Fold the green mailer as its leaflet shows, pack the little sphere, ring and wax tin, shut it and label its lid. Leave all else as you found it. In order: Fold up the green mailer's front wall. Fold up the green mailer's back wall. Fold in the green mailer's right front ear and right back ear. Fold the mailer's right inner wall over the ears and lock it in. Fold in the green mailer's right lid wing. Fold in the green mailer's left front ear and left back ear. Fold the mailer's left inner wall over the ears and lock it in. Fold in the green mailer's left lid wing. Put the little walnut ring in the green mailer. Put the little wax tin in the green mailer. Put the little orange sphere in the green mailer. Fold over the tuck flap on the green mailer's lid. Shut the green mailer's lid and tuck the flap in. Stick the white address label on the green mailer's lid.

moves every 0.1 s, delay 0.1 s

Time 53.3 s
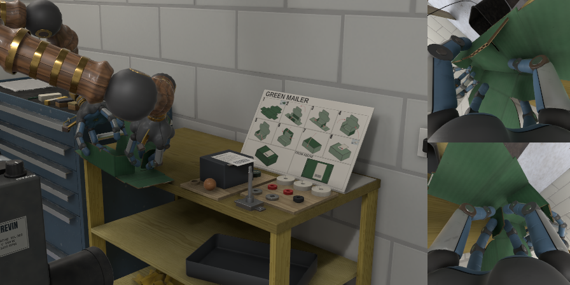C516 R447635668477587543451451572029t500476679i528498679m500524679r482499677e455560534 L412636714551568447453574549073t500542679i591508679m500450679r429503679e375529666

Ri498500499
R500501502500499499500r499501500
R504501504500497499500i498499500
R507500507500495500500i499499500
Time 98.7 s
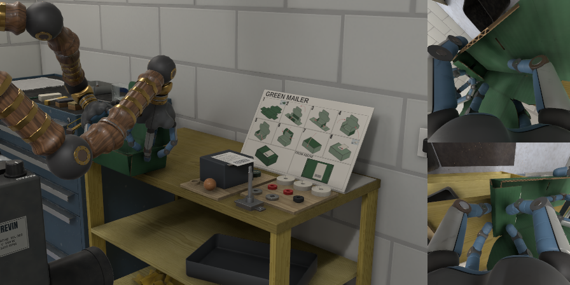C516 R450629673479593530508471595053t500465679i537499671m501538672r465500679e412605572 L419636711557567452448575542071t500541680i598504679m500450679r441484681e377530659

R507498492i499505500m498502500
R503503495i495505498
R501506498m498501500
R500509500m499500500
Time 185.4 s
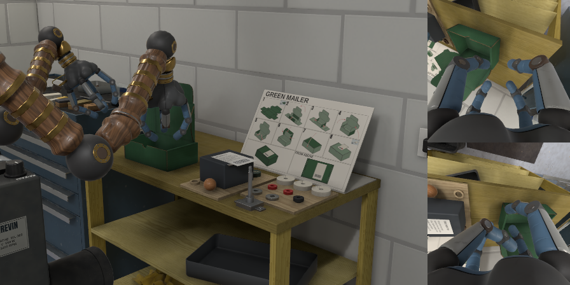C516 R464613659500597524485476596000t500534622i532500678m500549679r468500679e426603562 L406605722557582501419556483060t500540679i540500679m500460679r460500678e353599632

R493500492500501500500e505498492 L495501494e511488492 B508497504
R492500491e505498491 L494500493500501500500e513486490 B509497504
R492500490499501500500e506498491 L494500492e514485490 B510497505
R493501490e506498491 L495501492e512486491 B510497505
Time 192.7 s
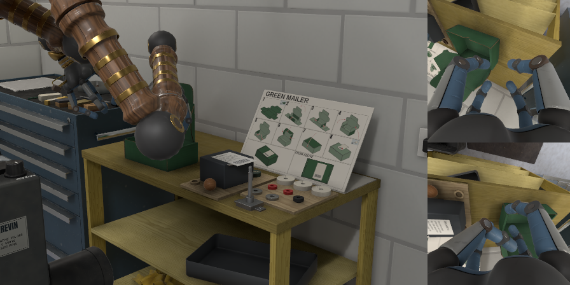C516 R464614659499597523486477596000t500534621i532500678m500549679r468500679e468585546 L406605722556583501419556482060t500540679i540500679m500460679r460500678e412543628

hold
hold
Rm500493500
Rm500492502
Rm500490500
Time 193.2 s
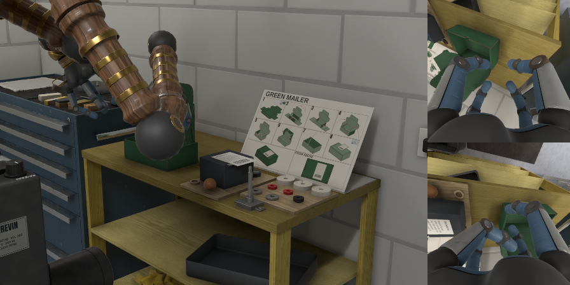C516 R464614659499597523486477596000t500534621i532500678m500547679r468500679e468585546 L406605722556583501419556482060t500540679i540500679m500460679r460500678e412543628

Rm500483494
Rm500483493
Rm500483493
Rm500485493
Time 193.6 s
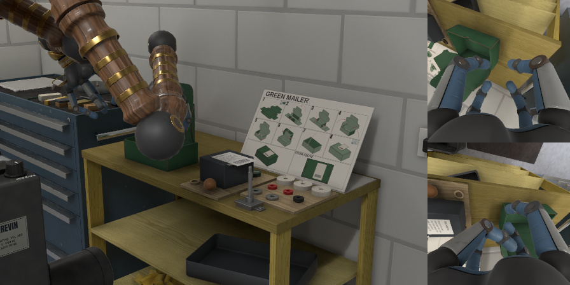C516 R464613659499597523486477596000t500534622i532500678m500529674r468500679e468585546 L406605722556583501419556482060t500540679i540500679m500460679r460500678e412543628

Rm500486493
Rm500487493
Rm500488494
Rm500489495
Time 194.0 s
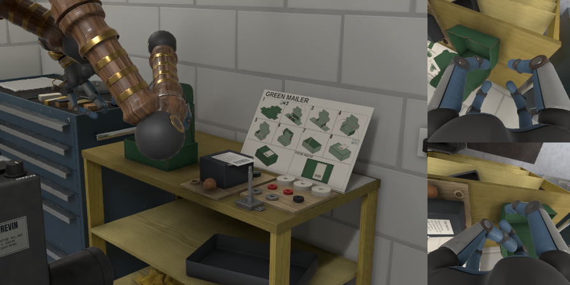C516 R464613659499597523486477596000t500534622i532500678m500512667r468500679e468585546 L406605722556583501419556482060t500540679i540500679m500460679r460500678e412543628

Rm500489495
R501500501499500500500m500490494
R515500506495503500500m500489494e502503522
R530501512491506501500m500489493e511500537
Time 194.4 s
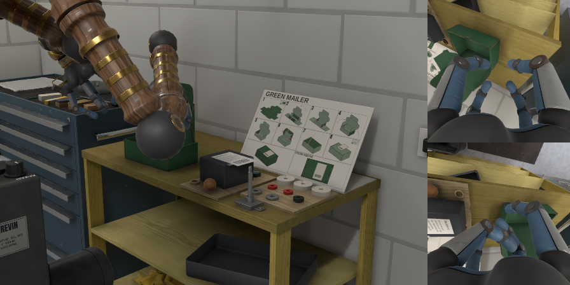C516 R465613659499598522486478597000t500534621i532500678m500502662r468500679e469585547 L406605722556583501419556482060t500540679i540500679m500460679r460500678e412543628

R537502516488507501500t500501501m500490493e530487541 L499501500
R540501518487507500500m500489492e539477541
R544500519487508500500e538474543
R548500519486510501500e536471546
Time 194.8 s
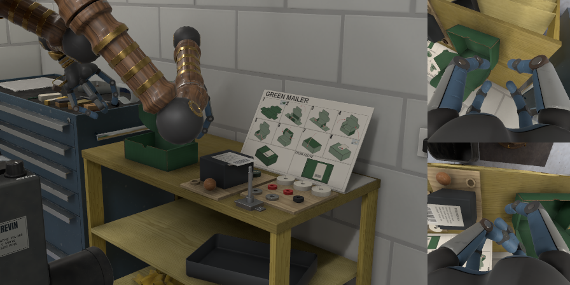C516 R482614666499600504497496600000t500534619i532500678m500500660r468500679e479581563 L406605722556583501419556482060t500540679i540500679m500460679r460500678e412543628

R551500520484510501500m500490493e537464548
R550500520484509500500t500501501m500490493e536457547
R548501519485509500500t500501500e531456546
R545502516487509500500e526456543
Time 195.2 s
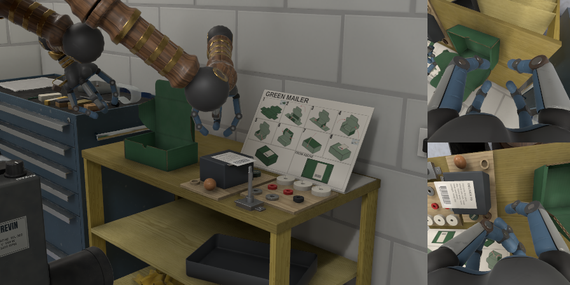C516 R504614674495598480511521597000t500533620i532500678m500499660r468500679e494566584 L406605722556583501419556482060t500540679i540500679m500460679r460500678e412543628

R539502511489507499500t500501501m500490493e522456537
R532503506492505499500t500502502m500490493e518459529
R522505501495503499500e513469518
R511516497498502499500m500490493e510478508
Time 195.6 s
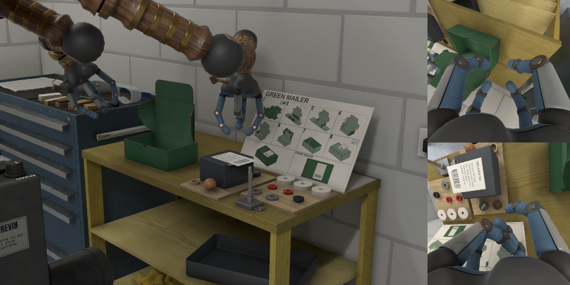C516 R520615678491593464520537591000t500533619i532500678m500498659r468500679e503548600 L406605722556583501419556482060t500540679i540500679m500460679r460500678e412543628

R502539493t500501503e506488502
R498547491e500500501
R498529494t500501501
hold
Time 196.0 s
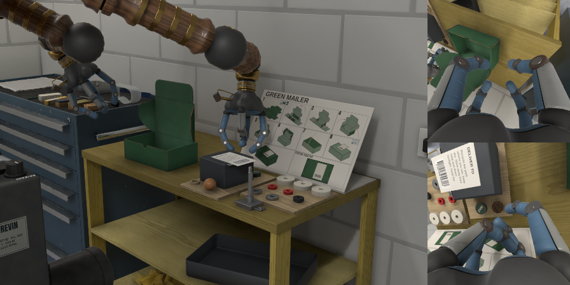C516 R522630675491592463521538590000t500533619i532500678m500498659r468500679e505543602 L406605722556583501419556482060t500540679i540500679m500460679r460500678e412543628

hold
hold
Rt500502502m500490492
Rt500502503
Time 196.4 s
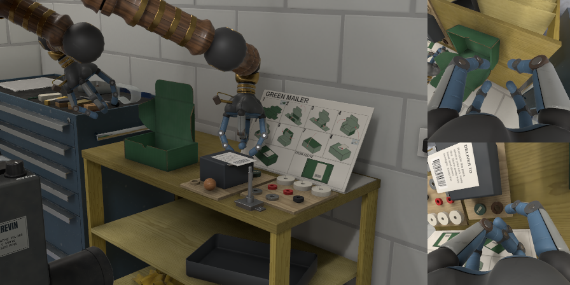C516 R522630676491593464521537590000t500533619i532500678m500497659r468500679e505544601 L406605722556583501419556482060t500540679i540500679m500460679r460500678e412543628

hold
Rm500490493
hold
Rt500501501
hold
Rt500501499m500494495
R498509494m500494495
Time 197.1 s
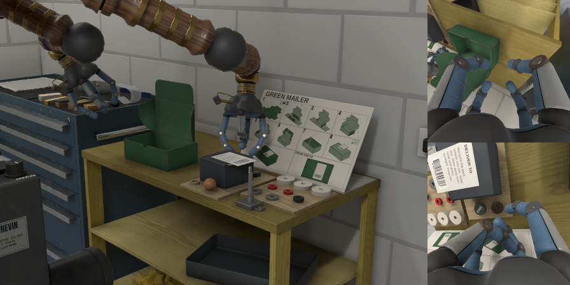C516 R522630676491593464521537590000t500532619i532500678m500497659r468500679e505544601 L406605722556583501419556482060t500540679i540500679m500460679r460500678e412543628

R498520486t500501501
R497523486m500494496
R497518491t500502503
R498512496
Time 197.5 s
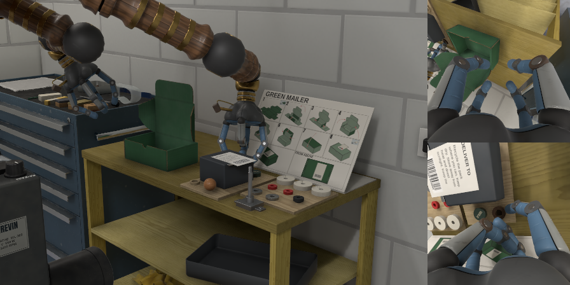C516 R522637671491593464522537590000t500533618i532500678m500496658r468500679e504548598 L406605722556583501419556482060t500540679i540500679m500460679r460500678e412543628

R498508498
R498504499t500501500m500494496
R498501499t500500499
hold
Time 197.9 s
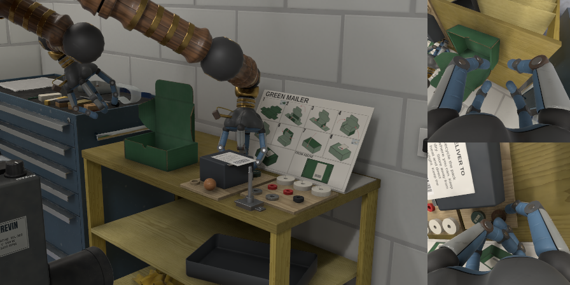C516 R521641670491593464521537590000t500533619i532500678m500498659r468500679e503550597 L406605722556583501419556482060t500540679i540500679m500460679r460500678e412543628

Rt500501500
Rt500501501
R499501500t500502502m500494496
R499502500t500502503
Rt500501504
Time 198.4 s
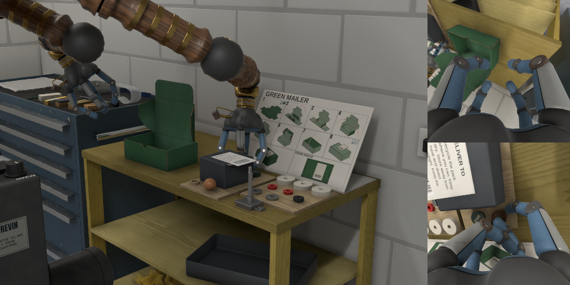C516 R521641670491593464522537590000t500533618i532500678m500497659r468500679e503550597 L406605722556583501419556482060t500540679i540500679m500460679r460500678e412543628

Rt500501503i500500501r499501501
Rt500501500
Rt500500499i499501501r499502501
Ri495501500r505502500
Rt500501500
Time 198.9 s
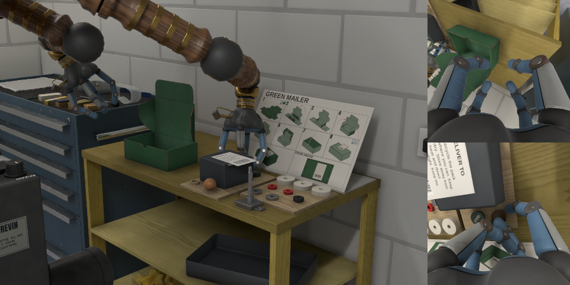C516 R521641670491593464522537590000t500533618i532500679m500497659r468499679e503550597 L406605722556583501419556482060t500540679i540500679m500460679r460500678e412543628

Rt500501501i495501500
Rt500502502i495501500m500494495
Rt500502503i495501500r503502500
Rt500502504
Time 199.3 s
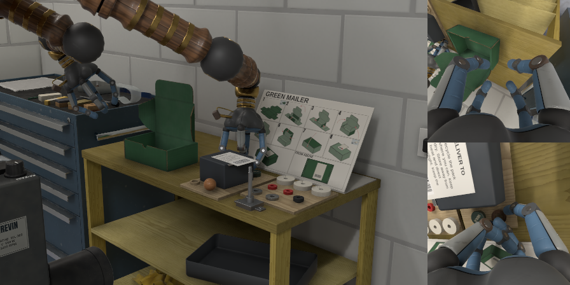C516 R522641670491593464522537590000t500533618i527500679m500497658r471500679e503550597 L406605722556583501419556482060t500540679i540500679m500460679r460500678e412543628

Rt500501504i495500500m500494496
hold
hold
hold
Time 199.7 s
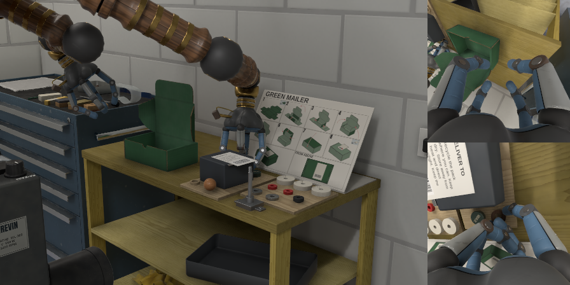C516 R521641670491593464521537590000t500533619i525500680m500498659r471500680e503550598 L406605722556583501419556482060t500540679i540500679m500460679r460500678e412543628

R499502499
R499500499
hold
Rt500500502i495500500m500494496
Rt500500503i495501500r502501500
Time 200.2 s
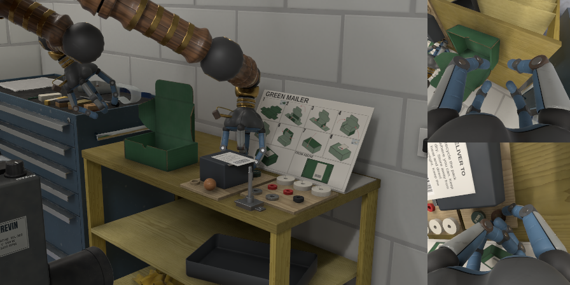C516 R521641670491593464522537590000t500534618i524500680m500498659r472501680e503550597 L406605722556583501419556482060t500540679i540500679m500460679r460500678e412543628

Rt500501504
Ri493501499
Rt500500501i491501496r504501499
Rt500499500i489501495
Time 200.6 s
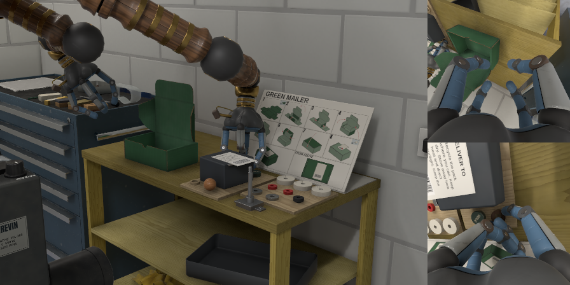C516 R521640670491593464521537590000t500534619i523500682m500498660r471501681e503550597 L406605722556583501419556482060t500540679i540500679m500460679r460500678e412543628

Rr504501499
Ri490501495m500494495r506498499
Rt500501501m500494495
Rt500502502i490502495
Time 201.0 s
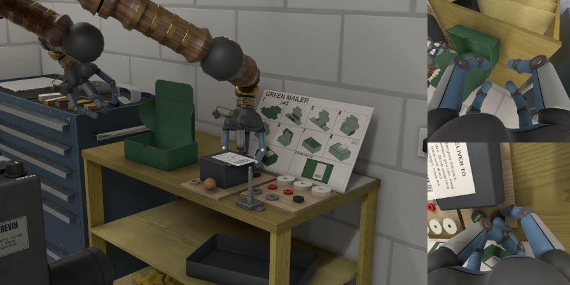C516 R521640670491593464521537590000t500532618i521500681m500496658r471501681e503550597 L406605722556583501419556482060t500540679i540500679m500460679r460500678e412543628

Rt500502503m500494496
Rt500502504
Ri490501495
hold
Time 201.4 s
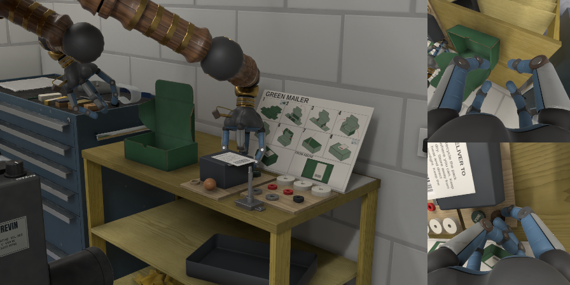C516 R521640670492593464521537590000t500533618i521501681m500497659r471500682e503550597 L406605722556583501419556482060t500540679i540500679m500460679r460500678e412543628

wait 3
R498503499
R498505499
hold
Rt500500503i493499497m500494495
R498503498t500500504i493499498
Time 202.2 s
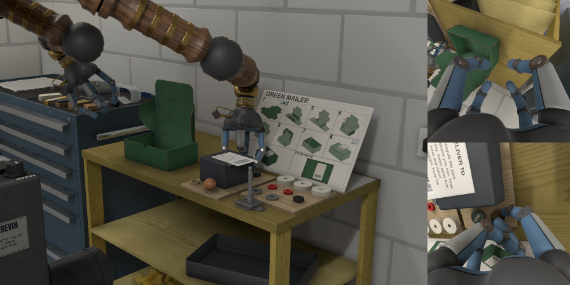C516 R521641670492593464522537590000t500534618i521500681m500498659r471500681e503550598 L406605722556583501419556482060t500540679i540500679m500460679r460500678e412543628

R498500498m500494496
R498497498t500500501i492500497
R499494499t500499500
R499495499t500500501i493501497
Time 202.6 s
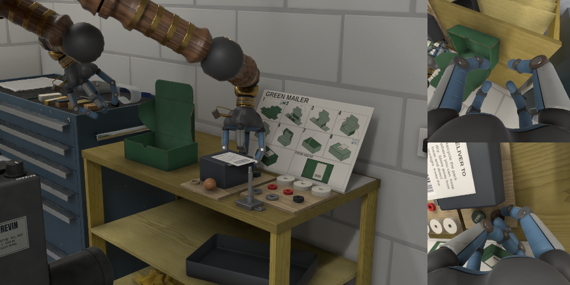C516 R521640670492593464522537590000t500533618i520499681m500498659r471500682e503550597 L406605722556583501419556482060t500540679i540500679m500460679r460500678e412543628

Rt500501501i497500499m500494496r502500499
R498500500m500494496
Rt500501502r502500499
Rt500501503r503500499
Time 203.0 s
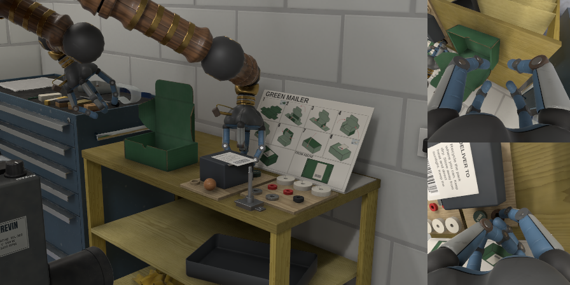C516 R521639670491593464522537590000t500533618i514500679m500496659r475500680e504549597 L406605722556583501419556482060t500540679i540500679m500460679r460500678e412543628

Rt500501504
Ri505500501r495500500
Rt500501500
hold
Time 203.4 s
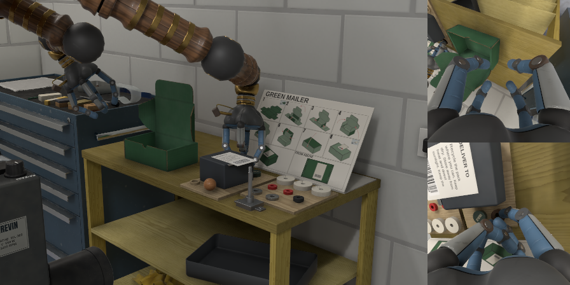C516 R521639670491593464522537590000t500533618i515499679m500497659r475500680e503549597 L406605722556583501419556482060t500540679i540500679m500460679r460500678e412543628

Ri505500500r495500500
Rt500501501i505500500r495500500
Rt500501502
Ri505501500r497500499
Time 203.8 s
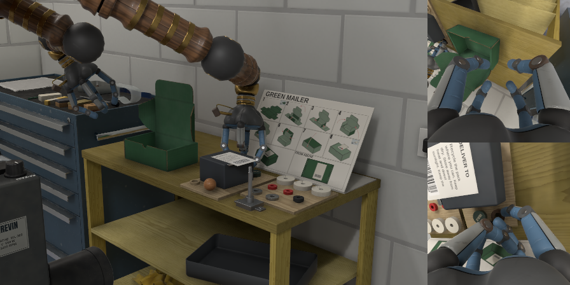C516 R521639670491593464521537590000t500533618i521499680m500497659r469500680e503549597 L406605722556583501419556482060t500540679i540500679m500460679r460500678e412543628

Rt500501503i505501500
Rt500501504i505500500
Ri505500500
Rt500501500i505500500
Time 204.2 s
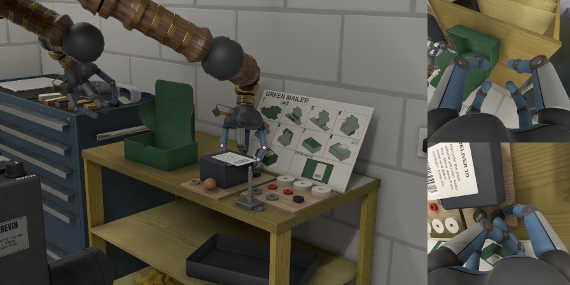C516 R521639670491593464522537590000t500533618i527500680m500497659r466500679e503549597 L406605722556583501419556482060t500540679i540500679m500460679r460500678e412543628

Ri505500500
Ri505500500
R499498500t500501501i504500499e503494504
R500494501t500501502
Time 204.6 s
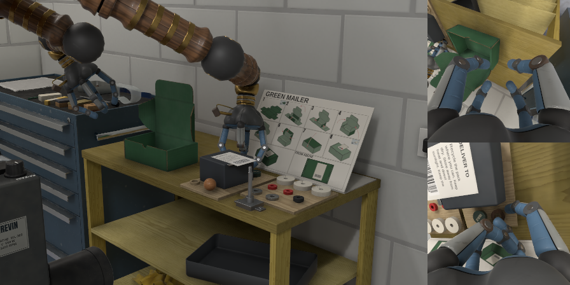C516 R521639670491593464521537590000t500533618i532500680m500497659r466500679e503549597 L406605722556583501419556482060t500540679i540500679m500460679r460500678e412543628

R505494500501499500500t500501503
R513497496502497499500
R519500493504495499500t500501504
R520501493505494499500
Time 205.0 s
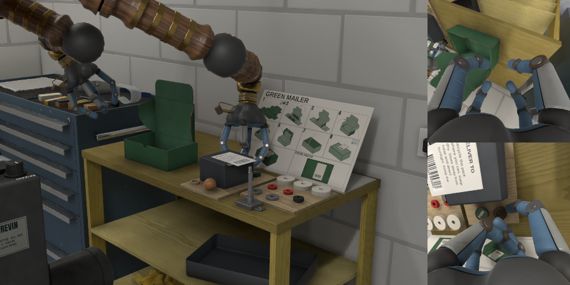C516 R524637670493593465520536591000t500533618i535500679m500497659r466500679e505547596 L406605722556583501419556482060t500540679i540500679m500460679r460500678e412543628

R514503495504495499500t500501500
R505506497503497499500
R499508499
R498507500501499499500t500501501
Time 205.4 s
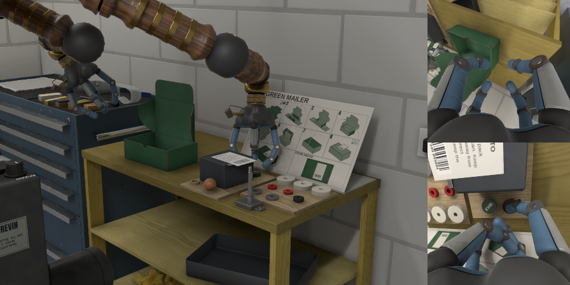C516 R531638668495595470513530594000t500533618i535500679m500497659r466500679e506547591 L406605722556583501419556482060t500540679i540500679m500460679r460500678e412543628

R498504502t500501502
R498502503502501500500t500501503
R497500507505503499500
R495500511507505498500t500501504
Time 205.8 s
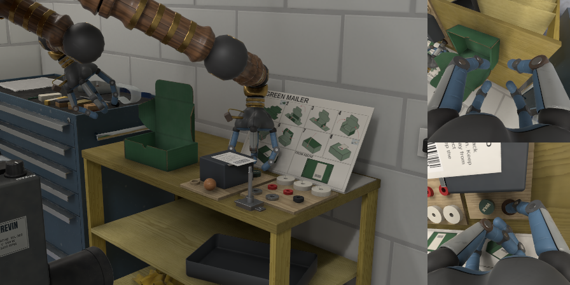C516 R531641669496596472513528595000t500533617i535500679m500497659r466500679e505548591 L406605722556583501419556482060t500540679i540500679m500460679r460500678e412543628

R494500513509507498500
R494500514510507498500t500500501e499504492
R496499512508506498500t500500499
R496499508505504499500t500501500
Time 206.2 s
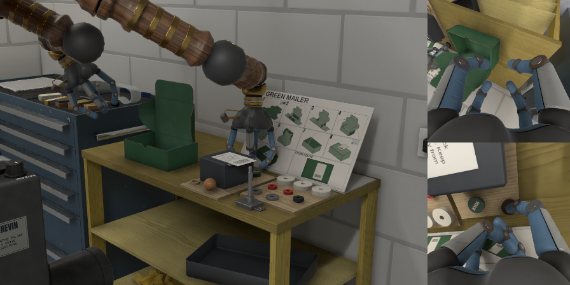C516 R529641675497599484523516596000t500533618i534500679m500497659r466500679e504551587 L406605722556583501419556482060t500540679i540500679m500460679r460500678e412543628

R497500504503502500500t500501501
R498499502t500501502m500494495
R499495501t500501503
R499490500499499500500
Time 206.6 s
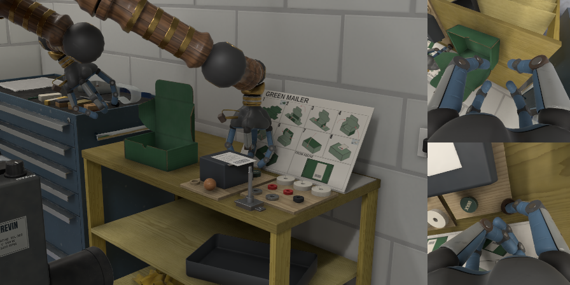C516 R529640677497599489527511596000t500533617i535500679m500496659r466500679e504552586 L406605722556583501419556482060t500540679i540500679m500460679r460500678e412543628

R496489501498496500500t500501505
R491492502498493500500t500501504
R488496503498491500500t500501501m500494496
R487498503498491500500t500501500
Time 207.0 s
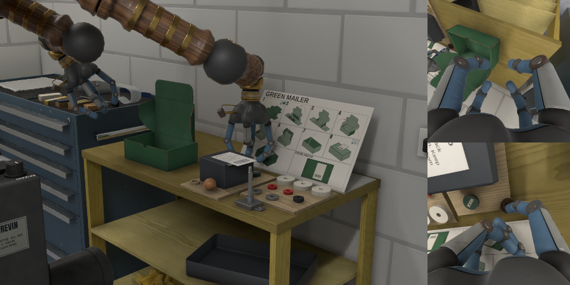C516 R527636678497599487521513597000t500533618i535500679m500497659r466500679e505550587 L406605722556583501419556482060t500540679i540500679m500460679r460500678e412543628

R486499503498490500500t500500501
R485499503499490500500
R488499503499493500500t500501502
Rt500501503
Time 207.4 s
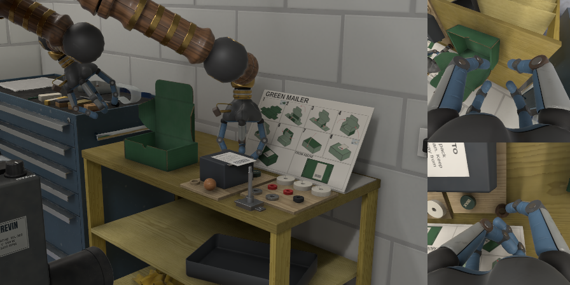C516 R522636679499599485506515599000t500533617i535500679m500496658r466500679e505549588 L406605722556583501419556482060t500540679i540500679m500460679r460500678e412543628

R497500500
R498500500500500501500t500501505
Rt500501504
Rt500501500
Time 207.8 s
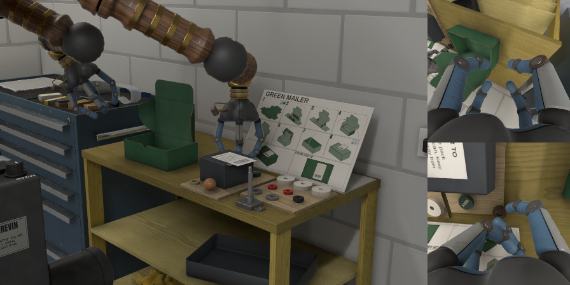C516 R520635680499599484504516599000t500533618i535500679m500496659r466500679e505549589 L406605722556583501419556482060t500540679i540500679m500460679r460500678e412543628

R499504500t500500499m500495496
R499511500e500500504
R499514501t500501501m500495496
R499512500
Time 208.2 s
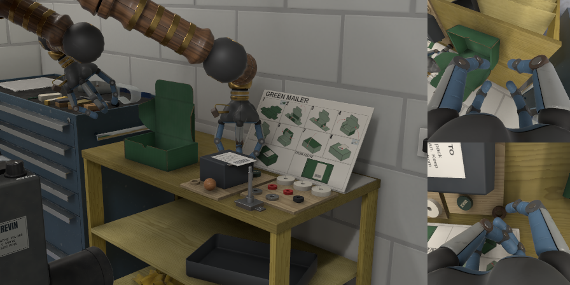C516 R520638680499599484504516599000t500533617i535500679m500496658r466500679e505549590 L406605722556583501419556482060t500540679i540500679m500460679r460500678e412543628

R498509499t500501503m500495497
R498506499t500501503
R499503499t500501504
hold
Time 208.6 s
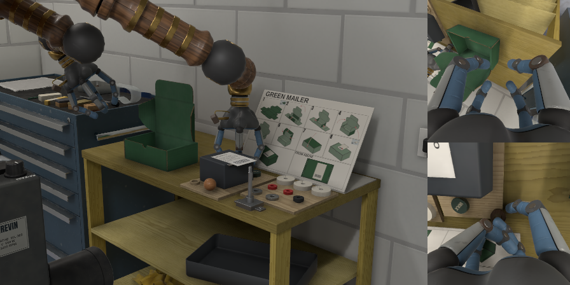C516 R520642680499599484504516599000t500533617i535500679m500497659r466500679e504551590 L406605722556583501419556482060t500540679i540500679m500460679r460500678e412543628

Rt500501500
Rt500500499m500495496
hold
Rt500500501i496500501m500495496r504500501
Rt500501502
Rm500495496
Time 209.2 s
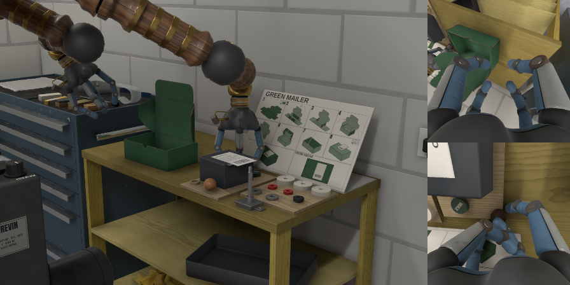C516 R520642680499599484504516599000t500533617i533500679m500496658r467500680e504551590 L406605722556583501419556482060t500540679i540500679m500460679r460500678e412543628

Rt500501503i496500500r504500500
Rt500501504i496500500m500495497r504500500
Ri496500500
Rt500501500i496500500r504500500
